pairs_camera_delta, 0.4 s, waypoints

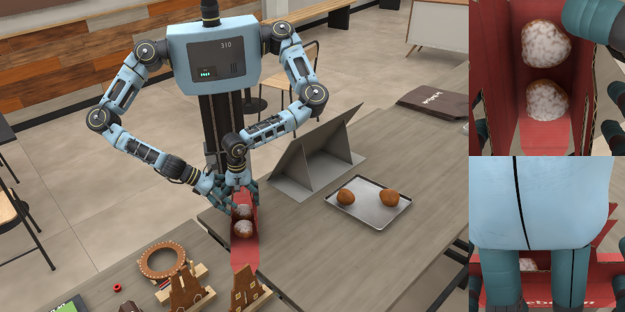R -11 135 1230, 85 45 29, -2 56 -83, 112, tips 19 -66 131, 19 66 131, -19 66 131, -19 -66 131. L 21 151 1246, 10 83 55, -99 7 8, 96, tips 19 56 131, 19 -56 131, -19 -56 131, -19 56 131. Base. Camera 939, -10 -83 -55

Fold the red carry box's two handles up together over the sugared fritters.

R: position x=-20 y=+29 z=+17 thumb thumb_x=+0 thumb_y=+0 thumb_z=+0 index index_x=+0 index_y=+0 index_z=+0 middle middle_x=+0 middle_y=+0 middle_z=+1 ring ring_x=+0 ring_y=+0 ring_z=+0 | L: position x=+8 y=+31 z=+19 grip=+15 thumb thumb_x=+0 thumb_y=+33 thumb_z=-14 index index_x=+0 index_y=-36 index_z=-16 middle middle_x=+0 middle_y=-35 middle_z=-16 ring ring_x=+0 ring_y=+32 ring_z=-14 | base forward=+0 left=+0 turn_left=+0.0
